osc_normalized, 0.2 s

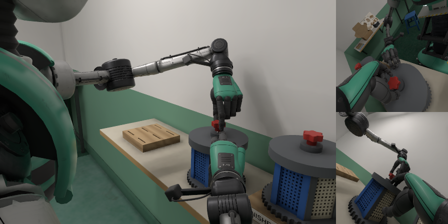R 502 24 119, 48 69 -55, 31 46 83, 70, tips 15 4 125, 24 90 126, 6 90 125, -10 40 66, -21 39 59. L 560 107 188, -1 2 -100, 37 93 2, 29, tips 15 -16 124, 14 -78 126, 6 -44 74, -10 -41 64, -21 -39 59. Base. Camera 153 -441 413, 39 88 -28, 91 -41 -1

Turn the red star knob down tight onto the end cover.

[0.000, 0.000, 0.000, 0.000, 0.000, 0.000, -0.15, 0.000, 0.000, 0.000, 0.000, 0.000, 0.000, 0.000, 0.000, 0.000, 0.000, 0.000, 0.000, 0.000, 0.000, 0.000, -0.002, -0.001, -0.011, 0.013, 0.004, 0.664, 0.40, 0.000, 0.000, 0.000, 0.000, 0.000, 0.000, 0.000, 0.000, 0.000, 0.000, 0.000, 0.000, -0.002, 0.002, 0.008, 0.000, 0.000, 0.000]
